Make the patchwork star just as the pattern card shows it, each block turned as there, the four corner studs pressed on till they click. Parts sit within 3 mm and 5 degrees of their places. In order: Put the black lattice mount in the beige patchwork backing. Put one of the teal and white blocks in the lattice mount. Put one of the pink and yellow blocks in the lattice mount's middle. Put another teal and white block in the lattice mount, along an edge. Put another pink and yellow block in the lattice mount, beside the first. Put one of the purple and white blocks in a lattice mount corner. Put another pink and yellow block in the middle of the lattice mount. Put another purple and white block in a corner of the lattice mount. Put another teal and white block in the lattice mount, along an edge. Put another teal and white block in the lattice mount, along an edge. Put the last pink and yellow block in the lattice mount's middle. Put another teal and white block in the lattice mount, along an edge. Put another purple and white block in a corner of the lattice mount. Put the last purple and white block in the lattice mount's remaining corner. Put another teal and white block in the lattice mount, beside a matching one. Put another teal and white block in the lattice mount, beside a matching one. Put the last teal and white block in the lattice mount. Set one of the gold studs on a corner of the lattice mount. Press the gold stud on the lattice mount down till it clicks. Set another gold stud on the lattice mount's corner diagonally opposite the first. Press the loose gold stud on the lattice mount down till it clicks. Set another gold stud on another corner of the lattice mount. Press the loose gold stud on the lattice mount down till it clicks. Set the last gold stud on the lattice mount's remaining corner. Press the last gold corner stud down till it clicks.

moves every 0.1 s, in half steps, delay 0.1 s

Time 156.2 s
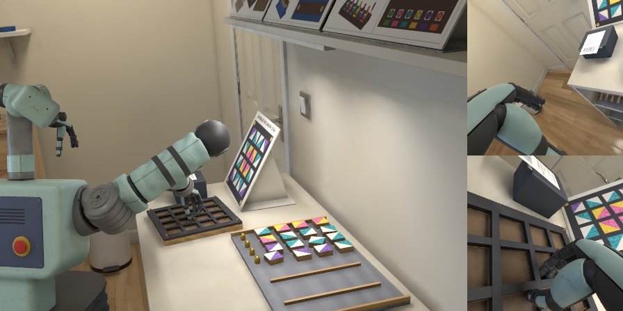C517 R455673658500600502542498591023t512523605i516556605m504561604e481591582 L364612657499600500477500403081t513510603i518411604m503410605e284561639

Rt501487500i501510500m500512501
Rt501491500m500513501
R498496499i501504500m500503500
Ri501501500m500497500
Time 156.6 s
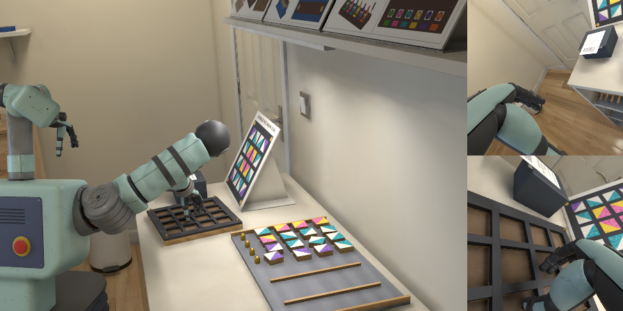C517 R455674658500600501542499591045t513512605i517566605m504573605e481591582 L364612658499600500477499403081t513510603i518411604m503410605e284561639

Rm500494500
R499492497m500495500
R499486497498502499500t500501500
R498478499
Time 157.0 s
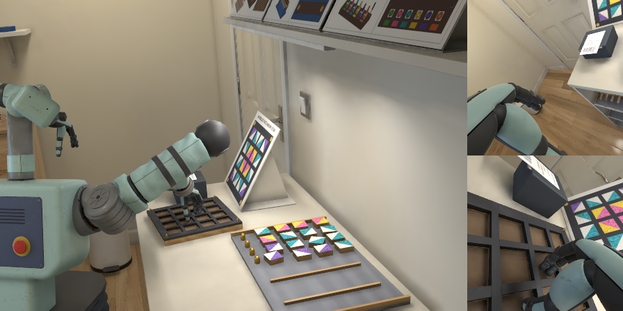C517 R455672657500600501543499590042t513512605i517566605m504567605e481591582 L364612657499600500477500403081t513510603i518411604m503410605e284561639

R498472499497500501500
R499472497
hold
hold
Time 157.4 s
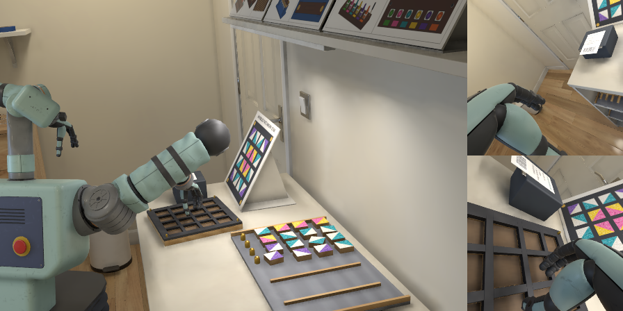C517 R455668657500600500543500590041t513512605i517566605m504566605e481590580 L364611657499600500477500403081t513510603i518411604m503410605e284561639

hold
R496492499 L497494497
R496480499e485468505 L498482495e500486496
R497464497503500499500e471432508 L496464494503500499500e500466489
R498448495e461412510 L495450491e500452485
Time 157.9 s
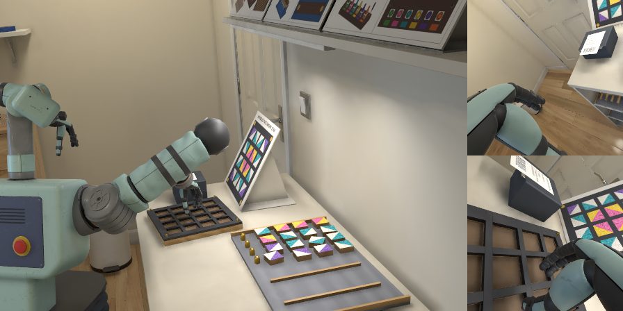C517 R455665658500600500543500590041t513512605i517566605m504566605e478583580 L364609657499600500477500403081t513510603i518411604m503410605e284557637

R499442493e458410509 L494444493e500450485
R499444497e460418510 L497448497e501454487
R497452501e463430511 L499454502e502456490
R499460502e470438512 L500460504e503458493
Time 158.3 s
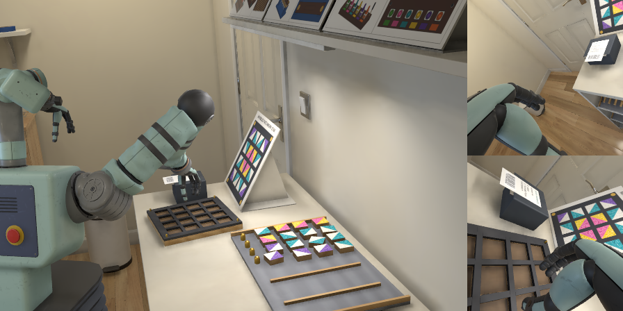C517 R455653657500600501543499590041t513512605i517566605m504566605e470565580 L364597656500600501477501403081t513510603i518411604m503410605e283546633

R500460500e473444509 L499460502e501458492
R499460497e483452506 L498460499e501460492
R499460497e492464503 L498460499500500500500e502462494
R498466499498500499500e498472506 L498468499e503464499
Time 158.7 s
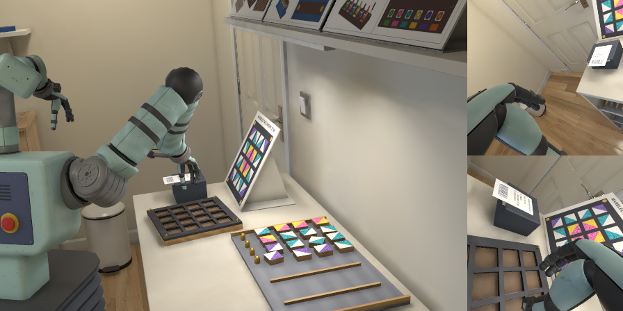C517 R455645657500600501543499590041t513512605i517566605m504566605e466554581 L364588657500600500477500403081t513510603i518411604m503410605e284536631

R498480499e500480511 L499482502e504470501
R500494500 L499494502498500499500
hold
R498498499
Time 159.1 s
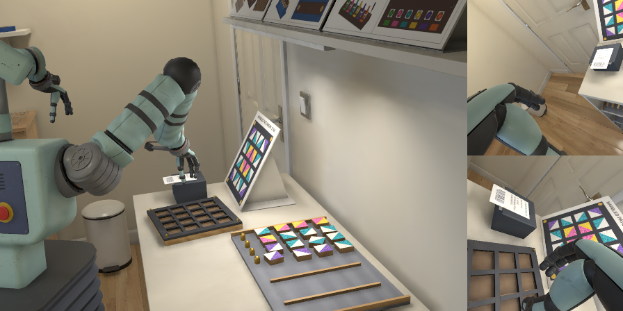C517 R455642657500600499543500590041t513512605i517566605m504566605e466551583 L364586657499600499477499403081t513510603i518411604m503410605e284533631

hold
hold
R504496484502504501500t500498500i500502500m500502500e514508486
R515498467502508501500e526512471
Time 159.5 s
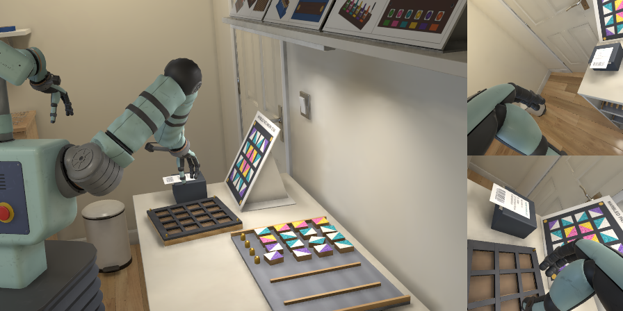C517 R455642657500600500543500590041t513512605i517566605m504566605e468552581 L364586657500600500477499403081t513510603i518411604m503410605e284533631

R535500443500514500500m500501500e537514450
R549502422500520500500
R562508410500526500500 L499498497
R573510406500528500500
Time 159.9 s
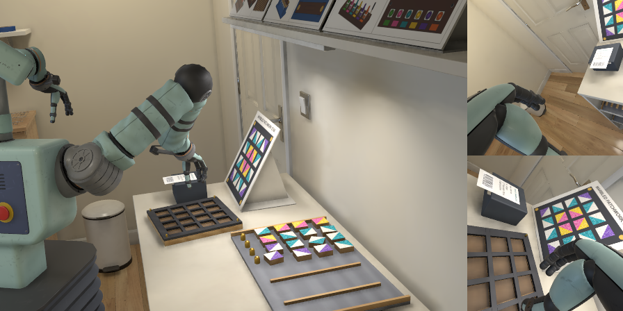C517 R464643644500600501554499584044t513511605i517568605m504568605e478557565 L364586657500600499477499403081t513510603i518411604m503410605e284533631

R579512411498530499500
R583514418498532499500
R588518427498532499500e529646385
R594522433498532499500e501602413
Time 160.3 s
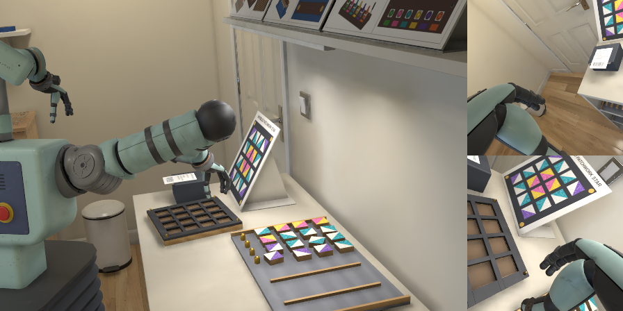C517 R482647625499600501572500569045t513511605i517568605m504568605e488585537 L364586657500600500477499403081t513510603i518411604m503410605e284533631

R601522443499534497500e491560439
R604522452499534497500
R609524463497532497500
R613526473497532497500
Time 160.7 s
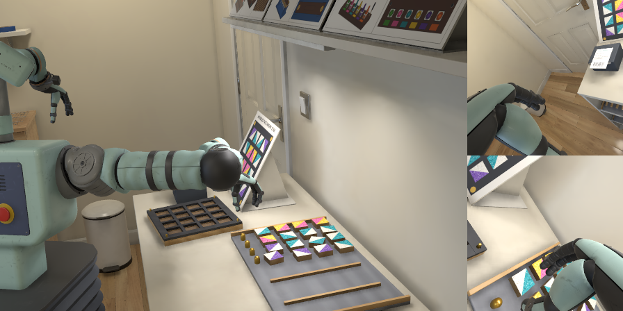C517 R505653614499600501587501550045t513511605i517568605m504568605e486595528 L364586658500600500477499403081t513510603i518411604m503410605e284533631

R615528484499532497500
R615528495501532498500
R617526502501530498500e514522553 Le502498501
R617522509501528496500e512558558
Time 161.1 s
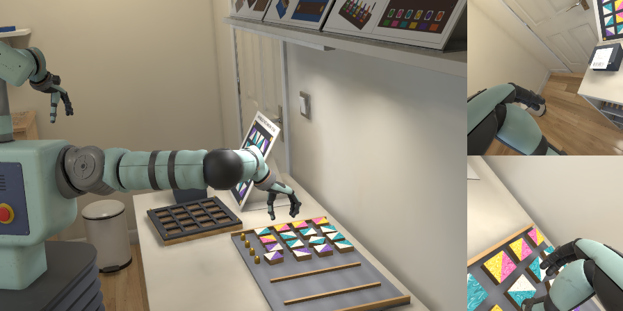C517 R530660611498600500596501528045t513511605i517568605m504568605e489597537 L364586657500600500477500403081t513510603i518411604m503410605e284533631

R608522516501526496500e507578565
R593522519500524496500
R567516515500516496500
R539508511501510496500
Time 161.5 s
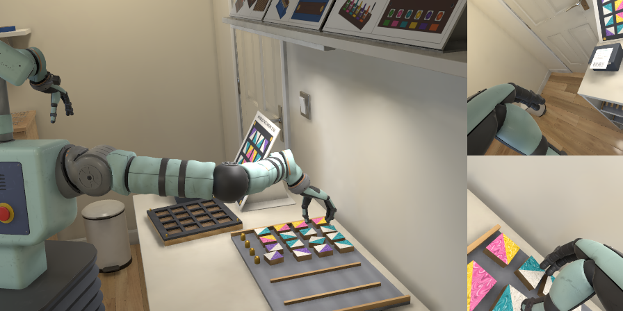C517 R553667615498600500600502509045t513511605i517568605m504568605e490612551 L364586657500600500477500403081t513510603i518411604m503410605e284533631

R518500503
hold
hold
hold
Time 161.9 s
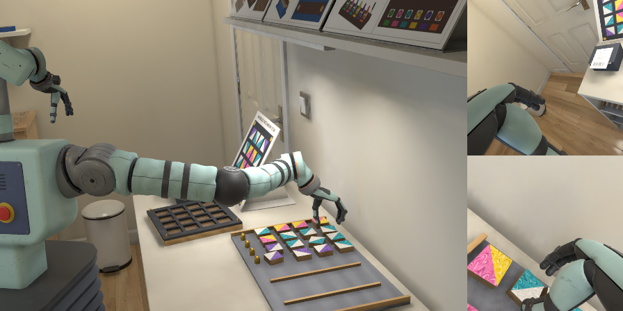C517 R556668616499600500600500507045t513511605i517568605m504568605e489613554 L364586657500600500477500403081t513510603i518411604m503410605e284533631

hold
hold
R498494499
R496492499
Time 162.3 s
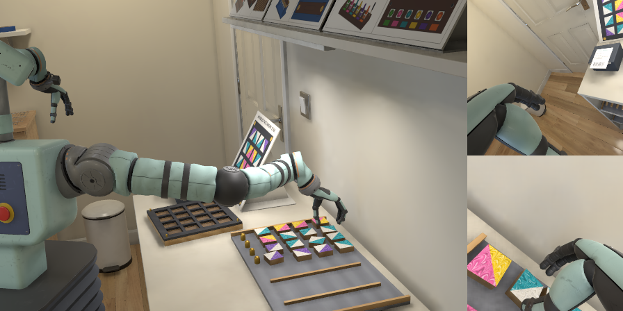C517 R556668616500600501600500507045t513511605i517568605m504568605e489613554 L364586658500600500477499403081t513510603i518411604m503410605e284533631

hold
hold
hold
R497508497498502499500
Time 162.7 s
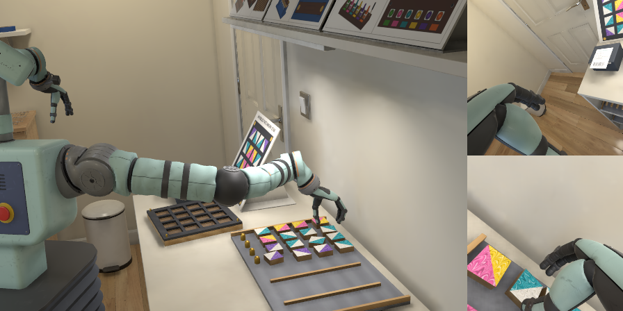C517 R556667616500600501600500507045t513511605i517568605m504568605e490613554 L364586657500600500477500403081t513510603i518411604m503410605e284533631

R495520496498504499500
R496522499
R496518499
R496508499
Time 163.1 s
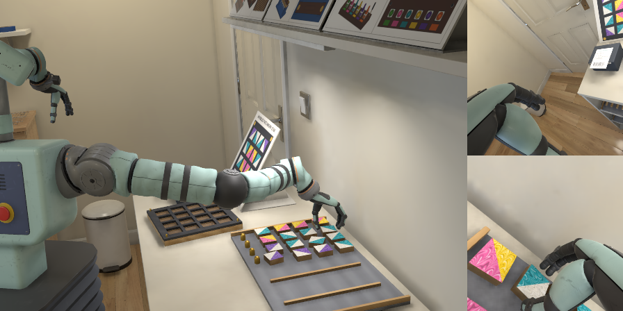C517 R556672616500600500600500505045t513511605i517568605m504568605e489616555 L364586658500600500477499403081t513510603i518411604m503410605e284533631

R496500499
hold
hold
Rt500505500i500495500m500495500
hold
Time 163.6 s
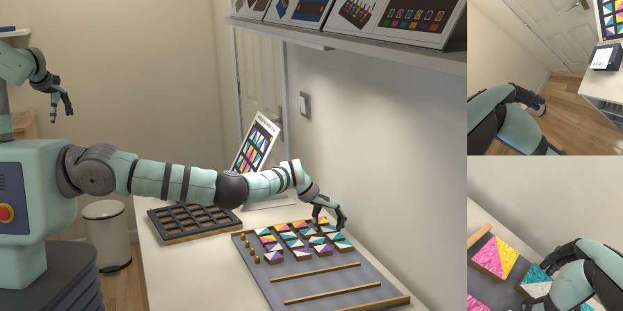C517 R556673616500600500600500505043t513511605i517567605m504567605e489616555 L364586657500600500477499403081t513510603i518411604m503410605e284533631

Rt500505500i500495500m500495500
Rt500499500i500495500m500495500
Rt500504499i500498500m500498499
Rt501511498i500496499m500498499
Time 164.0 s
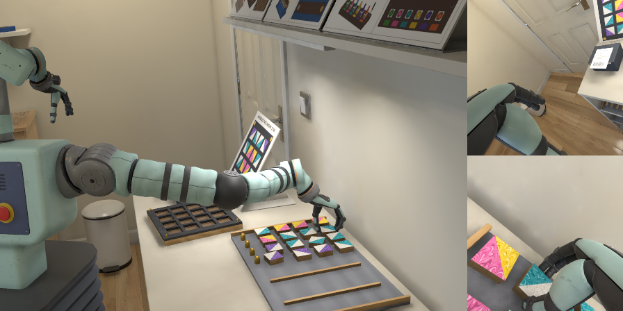C517 R556673616500600500600500505038t513512605i517562605m504562606e489616555 L364586657500600500477499403081t513510603i518411604m503410605e284533631

Rt501517497i500494499m500498499
Rt501515498i500493499m500496499
R499488497i500491499m500494499
R497474497
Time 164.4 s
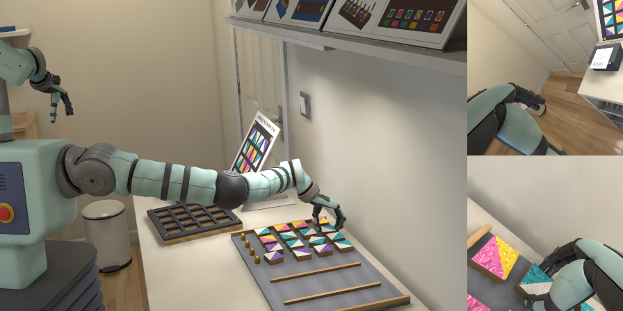C517 R556672616500600500600500505035t513516604i518564605m504564605e489616555 L364586657500600500477499403081t513510603i518411604m503410605e284533631

R487464499
R473460504500498500500
R443462514500494500500
R409464525500492500500
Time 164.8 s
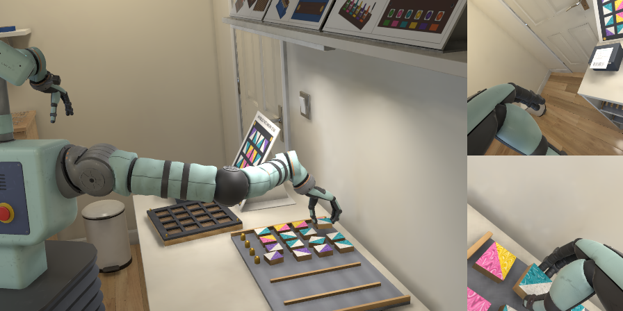C517 R550665618501600500600499507035t513515605i518563605m503563605e490611551 L364586657500600500477499403081t513510603i518411604m503410605e284533631

R388472530500490500500
R381480531501488503500
R379488530501486503500
R378492532499486502500
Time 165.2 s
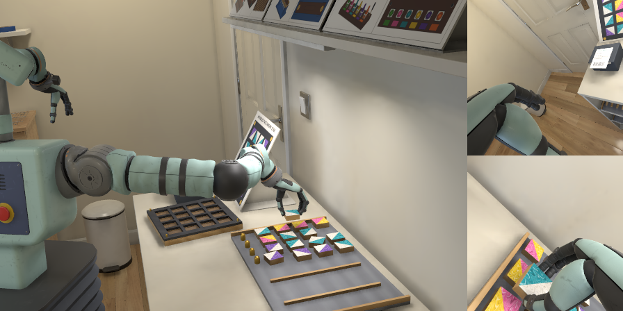C517 R524661625501600501599499516035t513515605i518563605m503563605e490606547 L364586657500600500477499403081t513510603i518411604m503410605e284533631

R378496532499488502500
R377500534499488502500
R379502535499488502500
R378504532499488502500
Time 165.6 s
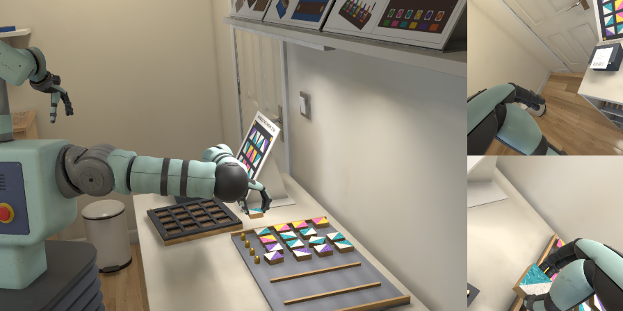C517 R498662632501600500597499525035t513515605i518563605m503563605e490611553 L364586657499600500477499403081t513510603i518411604m503410605e284533631

R378508532499488502500
R380512533499488502500
R399510530501488503500
R427508521501492503500
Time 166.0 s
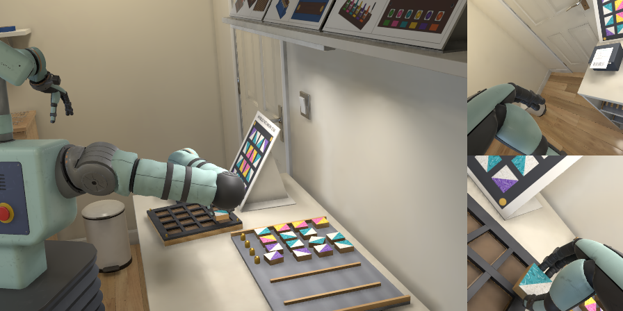C517 R474665640501600500594499533035t513515605i518563605m503563605e487621565 L364586658499600500477499403081t513510603i518411604m503410605e284533631

R456504509499496502500
R480500501
hold
hold
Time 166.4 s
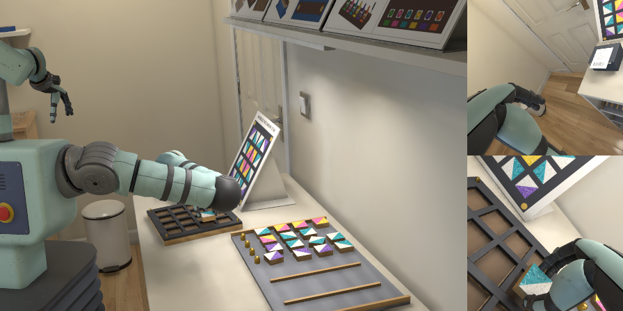C517 R468666641500600500594500535035t513515605i518563605m503563605e485624569 L364586657500600500477500403081t513510603i518411604m503410605e284533631

hold
R498496499
hold
R499506497501498498500
R500514496501496498500
R499516497
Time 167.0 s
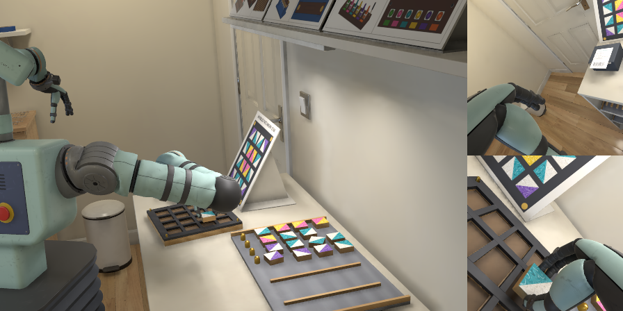C517 R468667641500600500593500536035t513515605i518563605m503563605e485625568 L364586658500600500477499403081t513510603i518411604m503410605e284533631

R498516499
R496512499
R498504499
R498500499
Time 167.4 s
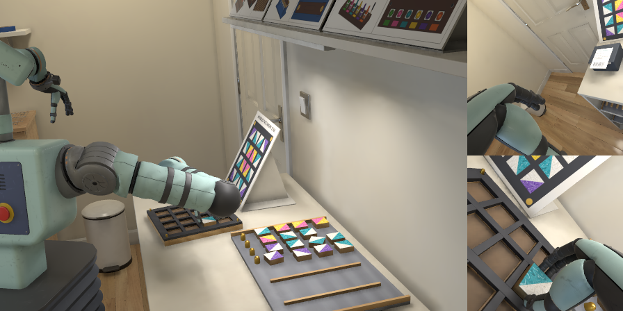C517 R468671641500600500593500537035t513515605i518563605m503563605e484626568 L364586657500600500477499403081t513510603i518411604m503410605e284533631

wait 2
Rt500511498i500493499m500496499
Rt500504500i500498500m500499500
Rt500499500i500501500m500501500
Rt500499500i500501500m500501500
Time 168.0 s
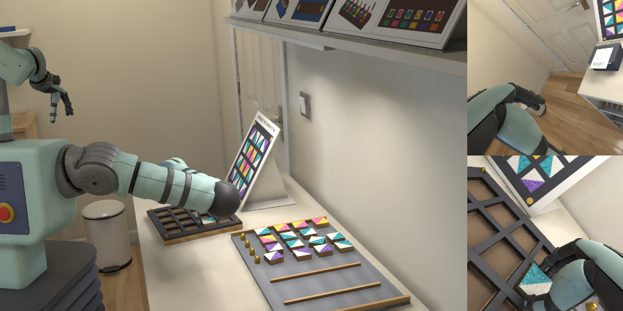C517 R468671641500600500593500537037t513514605i518563606m503563606e484626568 L364586657500600500477499403081t513510603i518411604m503410605e284533631

R499496497t500498500i500502500m500502500
Rt500498500i500502500m500502500
Rm500502500
hold
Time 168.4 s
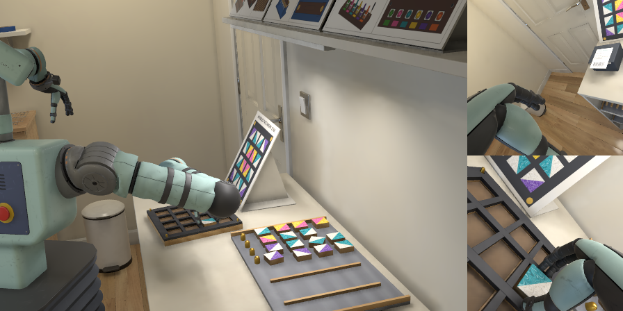C517 R468671641500600500593500537042t513512605i518566606m503566606e484626567 L364586657500600500477499403081t513510603i518411604m503410605e284533631

R498494499t500501500
R498484499t500501500
R499474497
R503468497
R515468495500502500500
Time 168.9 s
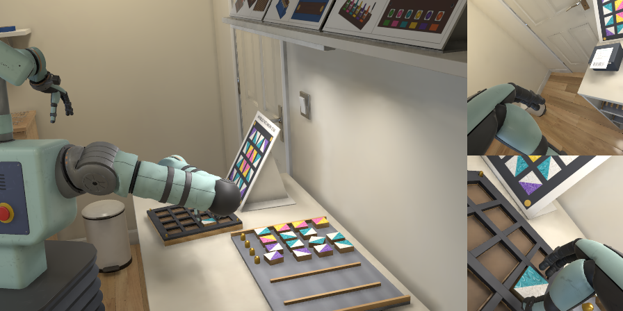C517 R469668641500600500593500537041t513512605i518566606m503567606e485624568 L364586658500600500477499403081t513510603i518411604m503410605e284533631

R546468488499504502500
R577470483500508500500
R601478477500510500500
R613488473500510500500e511466450
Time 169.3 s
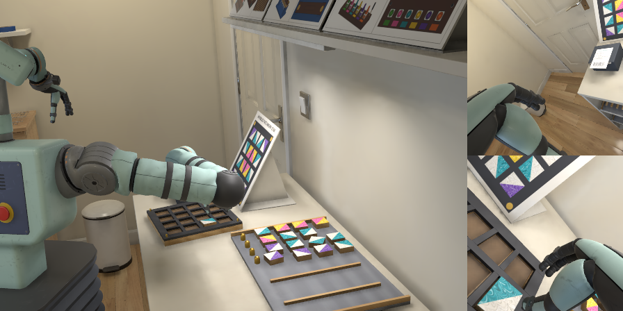C517 R482662638500600500595500532041t513512605i518566606m503567606e489615559 L364586657500600500477499403081t513510603i518411604m503410605e284533631

R617494474501510498500e506476457
R617500474501510498500
R617506474501512498500
R618512473501512498500
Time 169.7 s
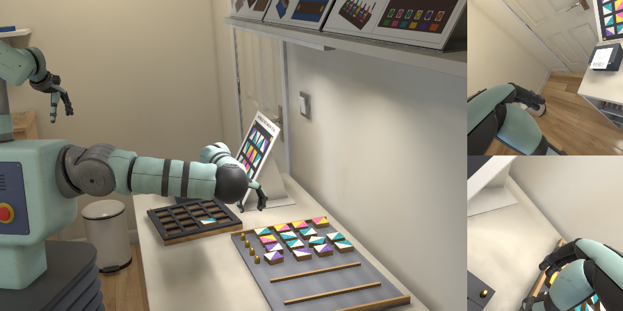C517 R508662633499600500597501525041t513512605i518566606m503567606e490610551 L364586657500600500477500403081t513510603i518411604m503410605e284533631

R613518475501510498500
R603520478501510498500
R576516482501508498500
R546510488
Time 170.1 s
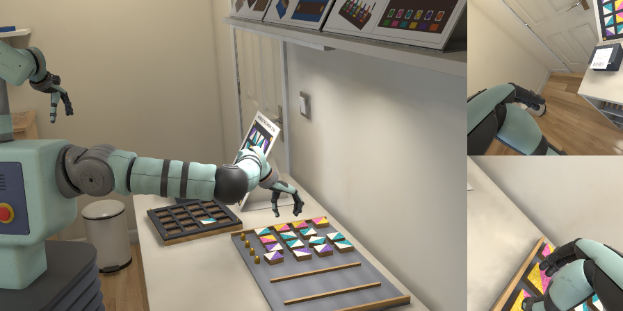C517 R532666628499600500598501517041t513512605i518566606m503567606e490612552 L364586657500600500477500403081t513510603i518411604m503410605e284533631

R520504493
R501500496501502498500
hold
hold
